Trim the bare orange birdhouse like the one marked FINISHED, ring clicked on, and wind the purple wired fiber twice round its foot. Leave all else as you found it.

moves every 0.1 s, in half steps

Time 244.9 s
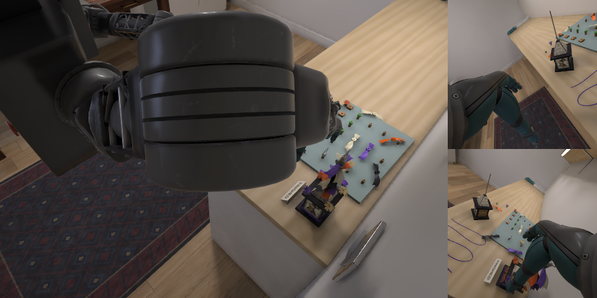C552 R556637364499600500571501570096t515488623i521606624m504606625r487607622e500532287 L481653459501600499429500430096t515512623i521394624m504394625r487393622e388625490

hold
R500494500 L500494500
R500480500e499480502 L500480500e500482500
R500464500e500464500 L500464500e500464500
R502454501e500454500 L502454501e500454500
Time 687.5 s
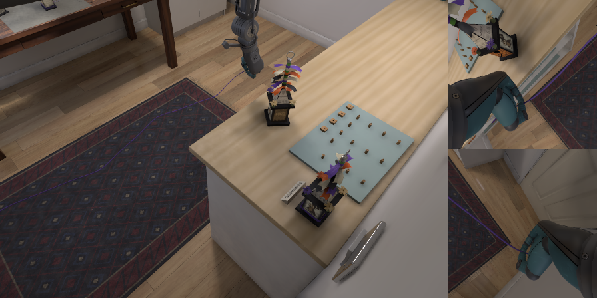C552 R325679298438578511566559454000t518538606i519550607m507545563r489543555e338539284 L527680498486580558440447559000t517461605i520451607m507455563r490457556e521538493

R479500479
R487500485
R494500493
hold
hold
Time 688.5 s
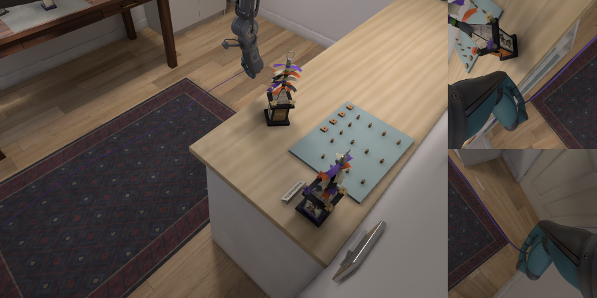C552 R322679296438578511566559454000t518538606i519550607m507545563r489543555e338538284 L527680497486580558440447559000t517461605i520451607m507455563r490457556e521538493

R496500498
R494500495
R491500491
R491500491
hold
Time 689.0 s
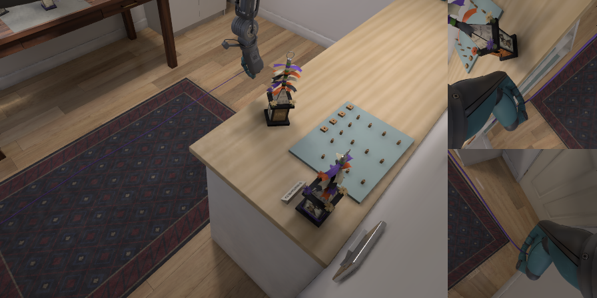C552 R321679295438578511566559454000t518537606i519550607m507545563r489543555e337538284 L527680497486580558440447560000t517461605i520451607m507455563r490457556e521538493

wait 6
R497500497
R495500496
R494500493
R493500492
hold
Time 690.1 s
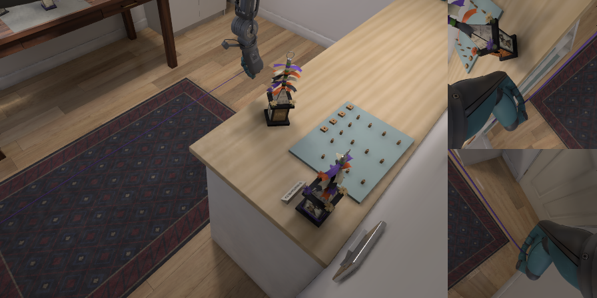C552 R320679294438578511566559454000t518537606i519550607m507545563r489543555e337538284 L527680497486580558440447560000t517461605i520452606m507455563r490457556e521538493

hold
L503500503
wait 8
R500500500
R505500504
R508500506
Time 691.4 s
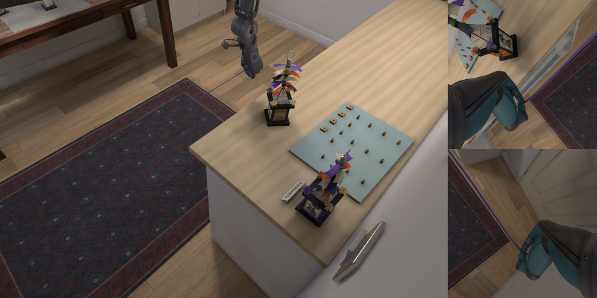C552 R321679294438578511566559454000t518537606i519550607m507545563r489543555e337538284 L527680497486580558440447559000t517461605i520452606m507455563r490457556e520538493

R510500507
R506500505
hold
hold
hold
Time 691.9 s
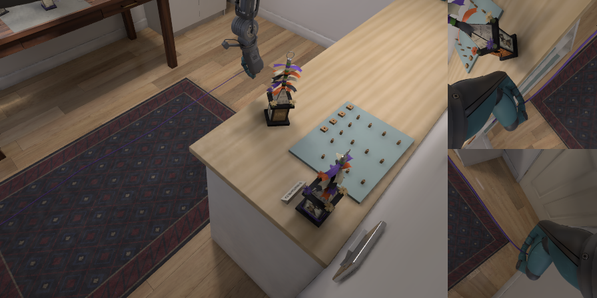C552 R322679295438578511566559454000t518537606i519550607m507545563r489543555e337538284 L527680498486580558440447559000t517461605i520452606m507455563r490457556e521538493

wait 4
B500505500
B500516500
B500531500
B500544500
B499553500
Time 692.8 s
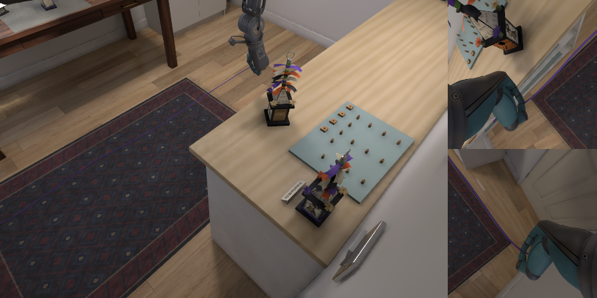C552 R330679303438578511566559454000t518537606i519550607m507545563r489543555e346538292 L535680505486580558440447559000t517461605i520452606m507455563r490457556e529538501

B499559500
B500561500
B499560501
B499554501
B500544500
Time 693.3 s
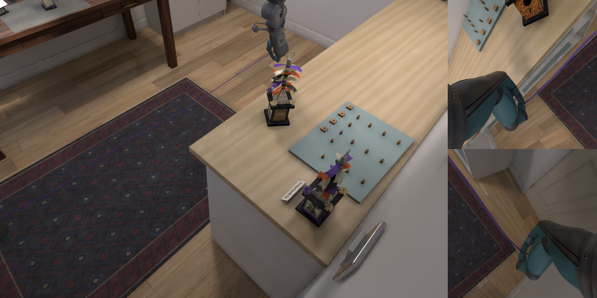C552 R352679326438578511566559455000t518537606i519550607m507545563r489543555e368538314 L557680529486580558440447559000t517461605i520452606m507455563r490457556e551538523

B500532500
B499518500
R496498498
hold
hold
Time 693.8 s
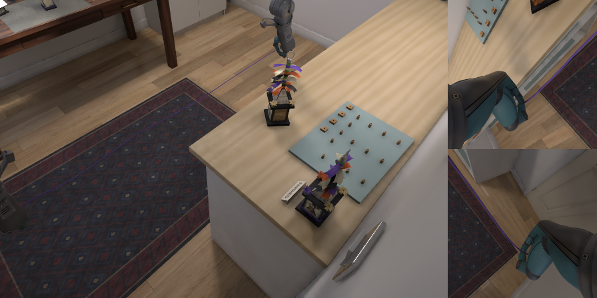C552 R359679332438578511566559454000t518537606i519550607m507545563r489543555e374538320 L563680534486580558440447559000t517461605i520452606m507455563r490457556e557538529

hold
hold
hold
hold
hold
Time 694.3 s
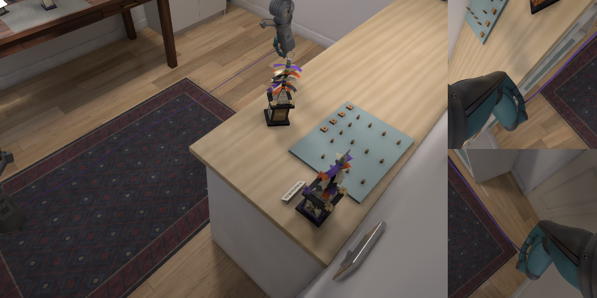C552 R359679332438578511566559454000t518537606i519550607m507545563r489543555e374538320 L563680534486580558440447559000t517461605i520452606m507455563r490457556e557538529

hold
hold
hold
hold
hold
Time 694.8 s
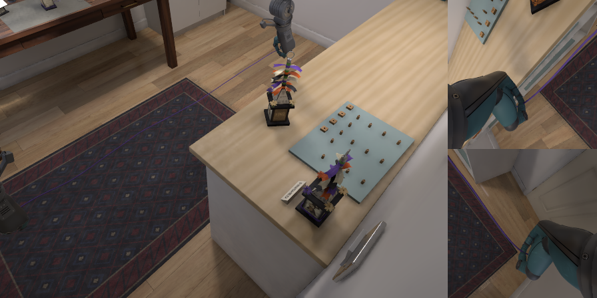C552 R359679332438578511566559454000t518537606i519550607m507545563r489543555e374538320 L563680534486580558440447559000t517461605i520452606m507455563r490457556e557538529

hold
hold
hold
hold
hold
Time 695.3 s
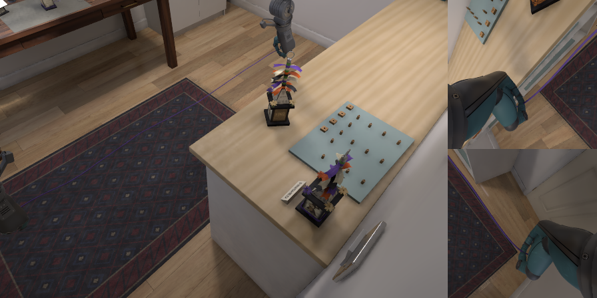C552 R359679332438578511566559454000t518537606i519550607m507545563r489543555e374538320 L563680534486580558440447559000t517461605i520452606m507455563r490457556e557538529

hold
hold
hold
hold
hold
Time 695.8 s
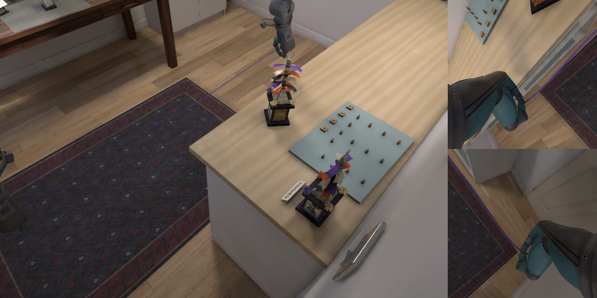C552 R359679332438578511566559454000t518537606i519550607m507545563r489543555e374538320 L563680534486580558440447559000t517461605i520452606m507455563r490457556e557538529

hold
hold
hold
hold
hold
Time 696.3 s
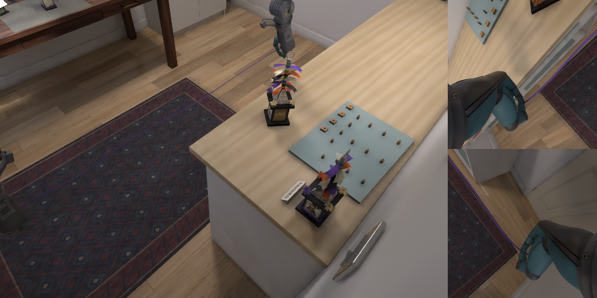C552 R359679332438578511566559454000t518537606i519550607m507545563r489543555e374538320 L563680534486580558440447559000t517461605i520452606m507455563r490457556e557538529

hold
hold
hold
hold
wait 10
R511500505 L508502497502502501500
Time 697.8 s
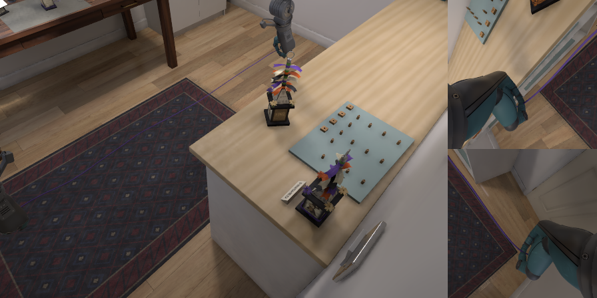C552 R359679332438578511566559454000t518537606i519550607m507545563r489543555e374538320 L563680534486580558440447559000t517461605i520452606m507455563r490457556e557538529

R523502513 L517504492504506502500
R546506525 L533508486506512501500
R566508539503500499500 L543512482508516501500
R583508549 L553514476510520502500
R592506555503500499500 L556516473510522502500
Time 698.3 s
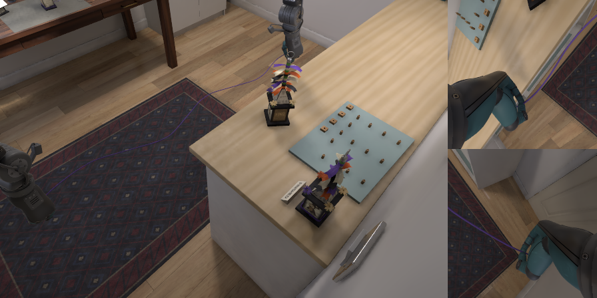C552 R375681341439578512567559455000t518537606i519550607m507545563r489543555e377541320 L574682530494576565449442563000t517461605i520452606m507455563r490457556e560542526

R593506560503500499500 L552514473510522502500
R595506561503500499500e531538494 L547514473510520502500
R597506562503500499500e537542495 L546512472509518504500
R595504561503500499500e538544500 L545512470509520504500
R593504562503500499500e539546502 L543512469509520504500
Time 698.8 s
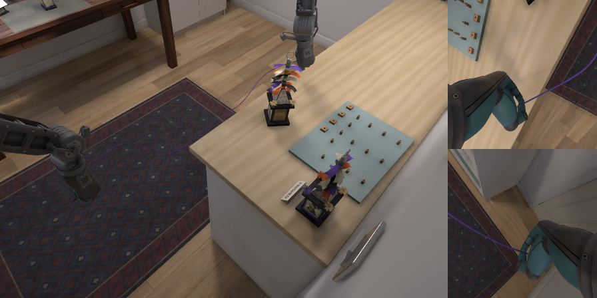C552 R400682357439578514567560456000t518538606i519550607m507545563r489543555e385551319 L588686523505570571462435566000t517461605i520452606m507455563r490457556e564548519

R593504562e543550506 L542512466509522504500
R594502563503500499500e546550510 L546510462509524504500
R594502563503500497500e550550512 L548510458508526506500
R593502562e552552515 L550512453510528507500
R593500562503500499500e555552519 L551510446509532509500
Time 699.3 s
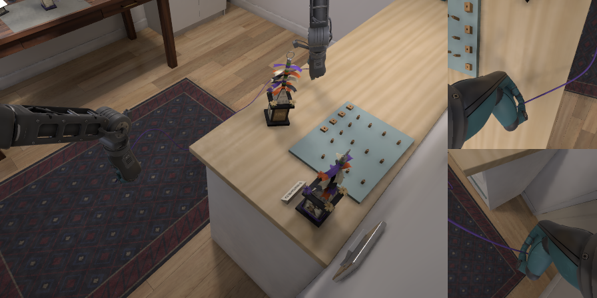C552 R425683374440579515568560458000t518538606i519550607m507545563r489543555e398565322 L601689512518564574481428567000t517461605i520452606m507455563r490457556e568554511

R592500564503500499500e557550524 L552508438508538510500
R592500564503500497500e560548527 L555506433508542512500
R590500563505500498500e561544530 L555504422509546515500
R587502559505500498500e560542532 L556502416506552516500
R584502558503500497500e557538535 L551498407503556517500
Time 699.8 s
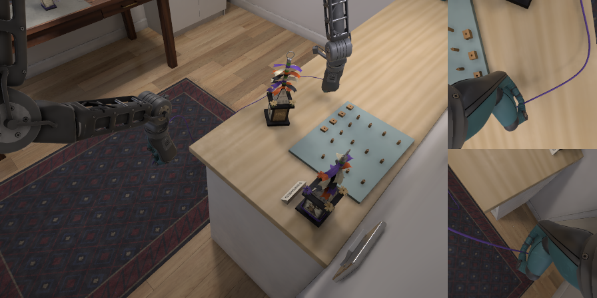C552 R449683391442579518569560460000t518538606i519550607m507545563r489543555e413577329 L616690492541563566518424562000t517461605i520452606m507455563r490457556e573559499

R576500554503500497500e552532535 L545496406502558519500
R569500547505500498500e548524530 L537496400502558521500
R561500541505500498500e542520528 L529496397499558522500
R553500537503500497500e537518526 L519496396495558522500
R546502534503500497500e531514523 L510496397495558522500
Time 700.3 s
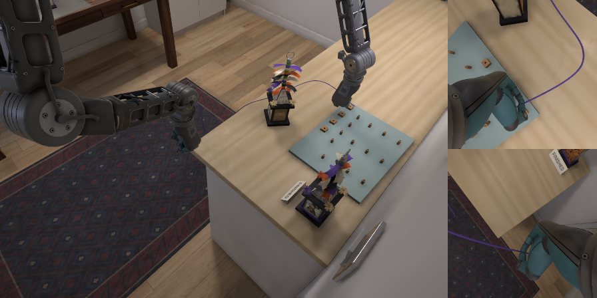C552 R466683403443580521570560462000t518538606i519550607m507545563r489543555e426584337 L625689464557573539559431542000t517461605i520452606m507455563r490457556e577562485

R540502529503500497500e526510521 L499498396493556521500
R533500524505500498500e522508519 L489498394490556522500
R526500525505500498500e518506515 L478500400487554518500
R521500523504500495500 L468500402485554518500
R512500517503500497500 L457502406483552514500
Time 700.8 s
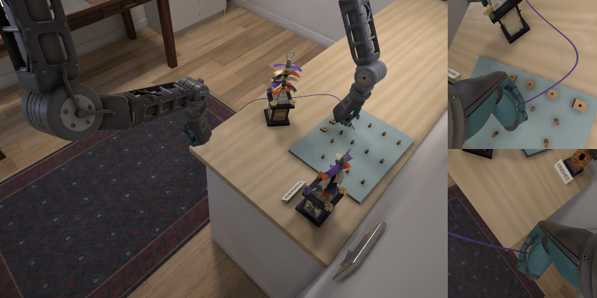C552 R474683410445580524572560465000t518538606i519550607m507545563r489543555e432587342 L620689436554584502584447511000t517461605i520452606m507455563r490457556e577566474

R506502511503500497500 L446502412481550513500
R501502512 L433502419479550508500
R497500512503500499500 L428502427476550504500e496504505
R497500512 L429502439475544502500e496502509
R497500507 L437500449477536498500
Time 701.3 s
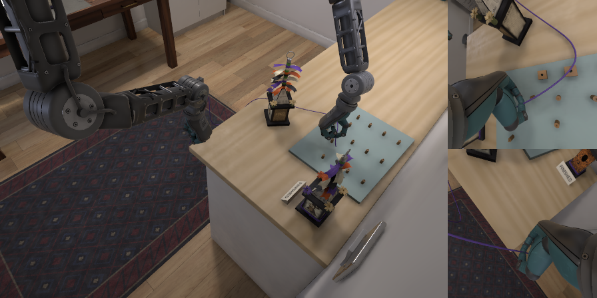C552 R474683412446580525572560466000t518538606i519550607m507545563r489543555e432587344 L601690414542583464585450485000t517461605i520452606m507455563r490457556e576568473

R498500505 L453500468484526497500
R498500504 L471500482490516498500
L488500492494508499500
L496500498
hold
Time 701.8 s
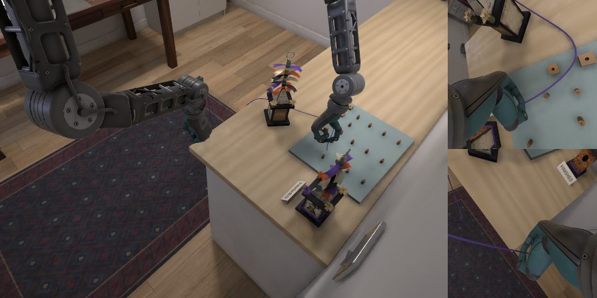C552 R474683413446580526572560466000t518538606i519550607m507545563r489543555e432587344 L596690410539580454582447479000t517461605i520452606m507455563r490457556e575569475

hold
hold
hold
hold
L498500499
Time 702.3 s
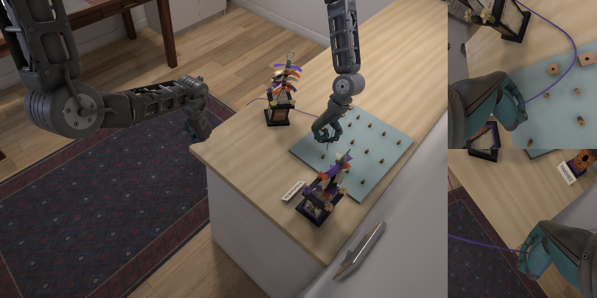C552 R474683413446580526572560466000t518538606i519550607m507545563r489543555e432587344 L596690410539580454583448479000t517461605i520452606m507455563r490457556e575569475

hold
hold
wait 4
L494502495501504498500
L483502488504508495500
L469500477508516493500
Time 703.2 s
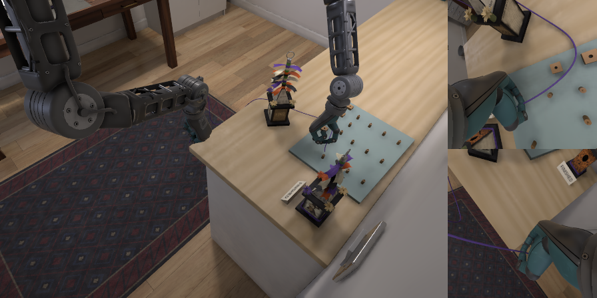C552 R474683413446580526572560466000t518538606i519550607m507545563r489543555e432587344 L593690408539580454580446475000t517461605i520452606m507455563r490457556e575569474

L456502467509522489500
L443504456510524487500
L434506452512524488500
L434506448513522491500
L434508448511516494500
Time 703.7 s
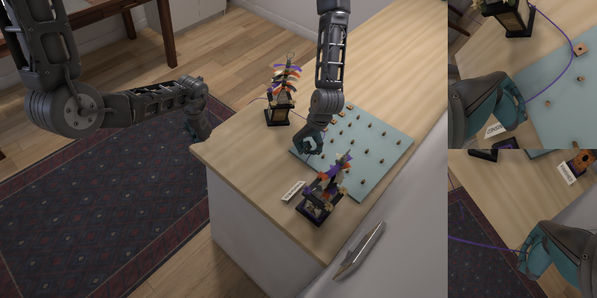C552 R474683413446580525572560466000t518538606i519550607m507545563r489543555e432587344 L577692396536581454568443453000t517461605i520452606m507455563r490457556e573572464

L433510445508512497500
L434510446506508501500
L434510448503504503500
L433512450502502505500
L429512452501502507500e467514452
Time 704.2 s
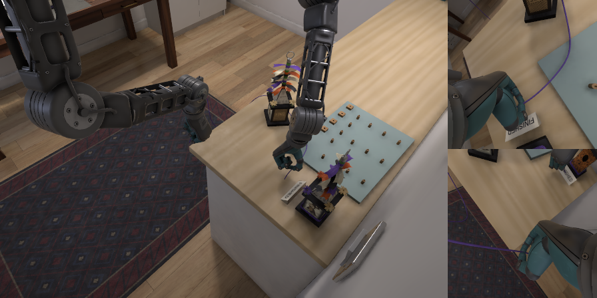C552 R474683413446580526572560466000t518538606i519550607m507545563r489543555e432587344 L559695382532584455566447447000t517461605i520452606m507455563r490457556e564577450

L429510454498502510500
R500500500 L430506457493502510500
L428508461492504512500
L433506463491504511500
L443504470491504511500
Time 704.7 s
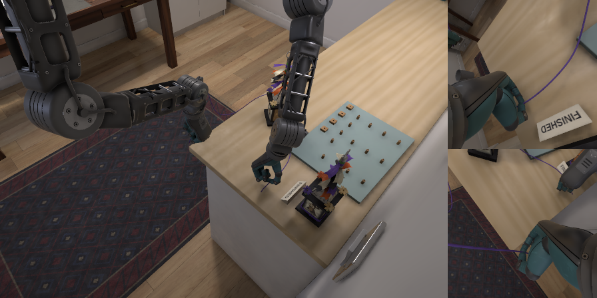C552 R473683413446580525572560466000t518538606i519550607m507545563r489543555e432587344 L540697371522583449570450449000t517461605i520452606m507455563r490457556e555581442

L460502482492504507500
L475500487494504504500
hold
L496500498
hold
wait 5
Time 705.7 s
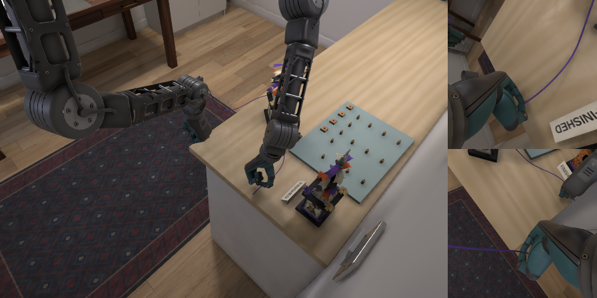C552 R473683413446580526572560466000t518538606i519550607m507545563r489543555e432587344 L535697369519582446570450449000t517461605i520452606m507455563r490457556e553582441

R498502495495504498500 L493500497499500502500
R497506488488508497500 L486498492496502505500
R492512479476514494500 L473496483490506507500
R491516472467518490500 L463492474486508507500
R485522471463518490500 L451490469484512506500
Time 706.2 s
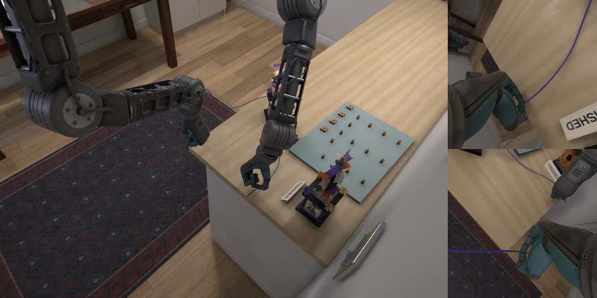C552 R473686409452586517571550450000t518538606i519550607m507545563r489543555e429589347 L530696365514579440570450450000t517461605i520452606m507455563r490457556e551583441

R482526468461518489500e497512531 L445490466484514506500
R481526474467514490500e498510528 L444490464486516502500
R480526482476508491500e496508524 L442492463487518499500
R477526487485504493500e494506519 L448492465489518495500
R479524493493502492500 L456494471492516494500
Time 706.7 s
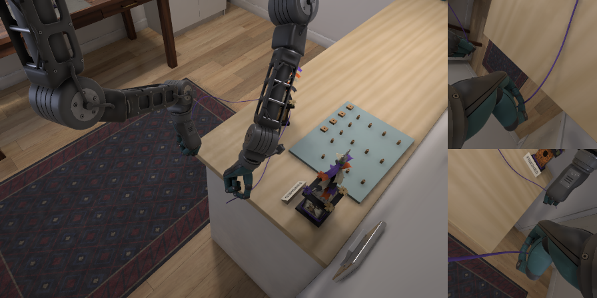C552 R467693402460592499568529433000t518538606i519550607m507545563r489543555e428591354 L514693355504571430563444446000t517461605i520452606m507455563r490457556e545584436

R486516498496500494500 L471494478494512495500
R489510499 L482496485497508497500
L494498495
L499500497
hold
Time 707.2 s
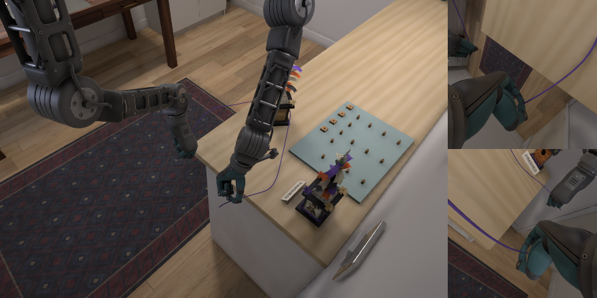C552 R465695401463593498569526432000t518538606i519550607m507545563r489543555e427592355 L510693352501569428558441444000t517461605i520452606m507455563r490457556e542584433

hold
hold
R495504506504504502500 L493498497496502498500
R487508514507508503500 L484498491493502497500
R475516526513514506500 L469496481486506492500
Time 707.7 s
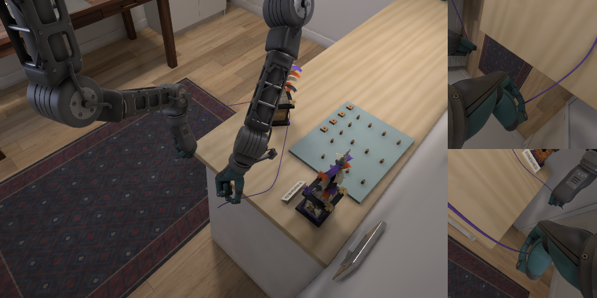C552 R464696403462592501566529431000t518538606i519550607m507545563r489543555e426592356 L508692351501567426557439445000t517461605i520452606m507455563r490457556e542584433

R464524536518520508500 L455494473481510489500
R454532547524524506500 L440492473477514487500
R451536555523522504500e482504525 L430492479478518486500
R450536552519512498500e485504524 L426492495483526484500e460510501
R454534547513502491500e484504526 L426494513490530482500e463512509
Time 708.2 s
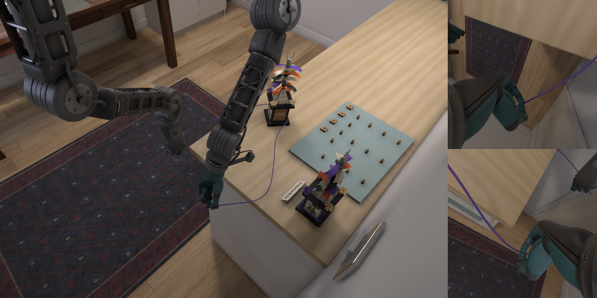C552 R453704416461589525553544427000t518538606i519550607m507545563r489543555e422593362 L492690345496553416540423450000t517461605i520452606m507455563r490457556e533586431

R456530539505490485500 L429498531498534481500e473510512
R461528533497478477500 L431500545502536481500e476512520
R468526523495470473500 L439502556506536481500e483510519
R471522515496466474500 L443502562510534483500e496504509
R479518503501468478500 L452502566510532487500
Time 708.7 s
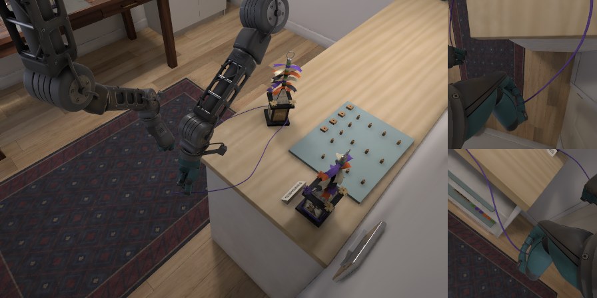C552 R444712424474595518574531440000t518537606i519550607m507545563r489543555e418594369 L473690358478558421509421440000t517461605i520452606m507455563r490457556e528589435

R480518495505474485500 L460502570510532493500
R481518489509480489500 L467502577511530496500
R484516486512482492500 L474502581512530499500
R487514481513484495500 L482502582513528501500
R489514480515486496500 L487502582513526501500
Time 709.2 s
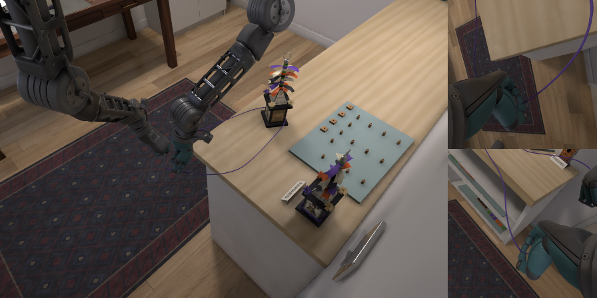C552 R439716421480596522587527459000t518537606i519550607m507545563r489543555e417593365 L465691379460565436488427433000t517461605i520452606m507455563r490457556e533589440

R491512481514488498500 L489502576513522501500
R492510483512490499500 L491502564510520502500
R496506489507492499500e491496491 L495500546508514501500
R496504494505494498500e488498497 L498500528504508500500
R496500498503498499500 L496500514
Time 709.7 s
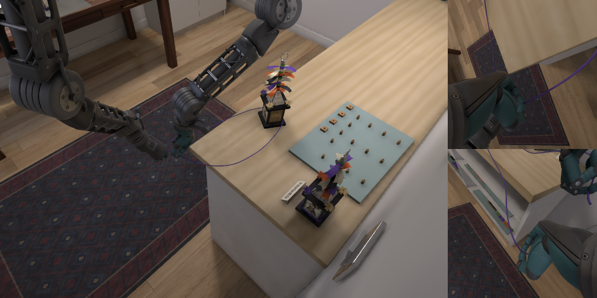C552 R438719418480594529591529469000t518537606i519550607m507545563r489543555e415592361 L462691395451570448478432430000t517461605i520452606m507455563r490457556e537589444

hold
hold
hold
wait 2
R500500496500498504500 L499498508504496502500
R502498490500496509500 L497496521505488502500
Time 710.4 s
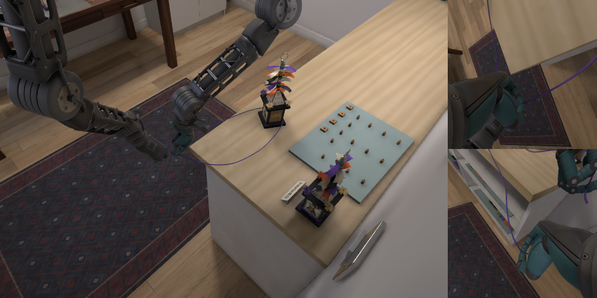C552 R437719417477593528590531470000t518537606i519550607m507545563r489543555e415592360 L462691396451570448480433428000t517461605i520452606m507455563r490457556e538589444

R505496480502492514500 L495496540509480504500
R507492475502490519500 L489494559511476505500
R510486467503488523500 L483492571513476506500
R512482464504488524500 L480490579513478506500
R512480459504488520500e522484451 L478492582513484506500
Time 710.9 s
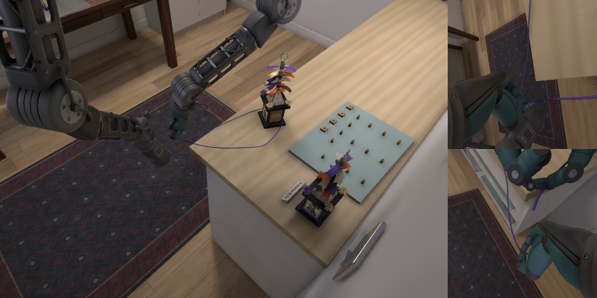C552 R439715409458587528585548479000t518537606i519550607m507545563r489543555e422589349 L458689414459574447499441419000t517461605i520452606m507455563r490457556e539591455

R514478460502490514500 L475492583512492503500
R513476462502492510500e513482457 L475492583511498501500
R518474460501492507500e506480457 L476492581509504500500
R520470461502494505500 L474494581507510499500
R520466461503494503500 L475494579508516497500
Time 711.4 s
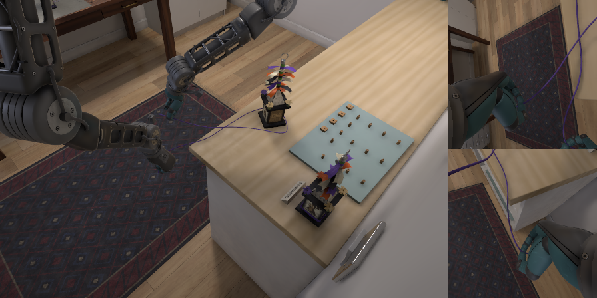C552 R443708399450583526583554486000t518537606i519550607m507545563r489543555e424584337 L452687436457578455496448414000t517461605i520452606m507455563r490457556e539591466

R520464461504494502500e502472457 L477494580508518497500
R522464462504494502500e493474462 L480494579508520497500
R522464466e498474462 L480494583506522496500
R525462465503496499500 L482494582506524496500
R522462466503496499500 L490496581506526496500
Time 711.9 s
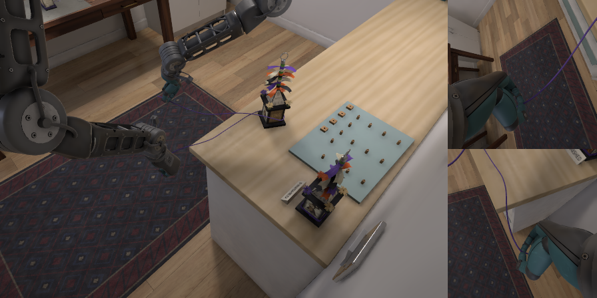C552 R449698389449582526583555492000t518537606i519550607m507545563r489543555e425577326 L446685458452582469477454414000t517461605i520452606m507455563r490457556e537592470

R521464468502496501500e502472468 L494496581506524496500e492498523
R522468471e496476474 L499498583506524496500
R521470474504498502500e498476475 L504498583504522495500
R518472475 L509498572504520495500
R516476479502498501500 L509498563503518497500
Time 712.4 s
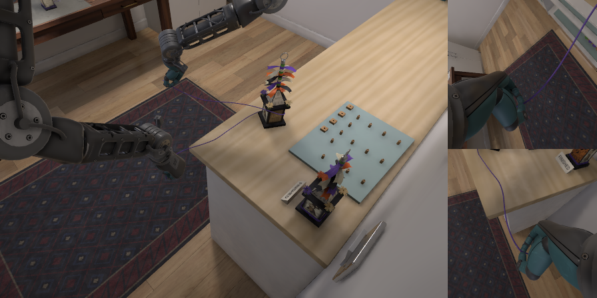C552 R455689381447581526583556494000t518537606i519550607m507545563r489543555e425570319 L447684480450585482459459419000t517461605i520452606m507455563r490457556e535591476

R510484487 L506500545503512499500
R507490490 L505500528501506498500
L503500512501504498500
hold
hold
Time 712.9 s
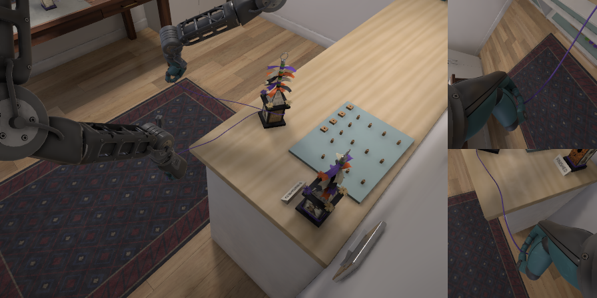C552 R456687380447581526583556495000t518537606i519550607m507545563r489543555e425568317 L448684485450585486454460421000t517461605i520452606m507455563r490457556e535591477

hold
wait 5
R497498501501500503500 L497506497498498499500
R497498503501502503500 L496512494
R494496508502504505500 L494522489496498500500
R491492516502506510500 L492532483494498499500
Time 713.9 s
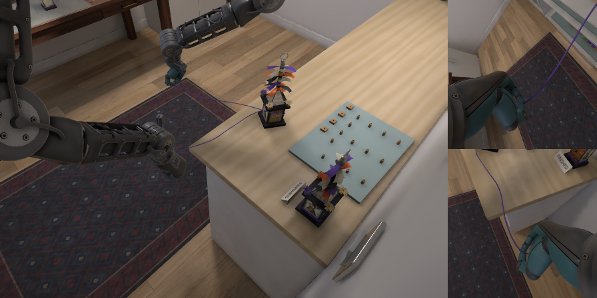C552 R455687381445579528581559494000t518537606i519550607m507545563r489543555e426568317 L447688484450585483455458421000t517461605i520452606m507455563r490457556e534592477

R490490517503506512500 L490542478494498499500
R489490519505506513500e501502503 L490548474492496499500
R488488521505508513500e493506506 L488550473492496499500
R487488523506508511500e491506505 L489548475492498499500
R489490519506508511500e497504503 L491544476492498499500e461504500
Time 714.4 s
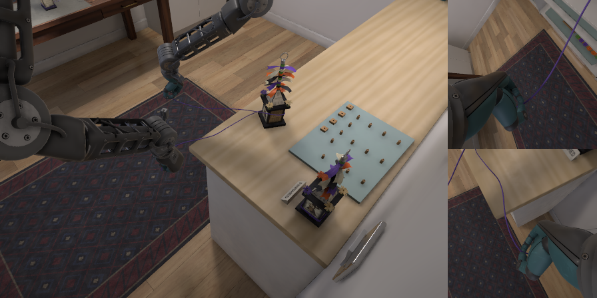C552 R451683387438571535573568491000t518537606i519550607m507545563r489543555e425569318 L444701477452584476456453423000t517461605i520452606m507455563r490457556e524594474

R491492516504506511500 L494538480494496499500e462500511
R494494513503504508500 L494526489496498498500e472500509
R496498509503502503500 L497516492
R499498502502502501500 L498508495498500499500
hold
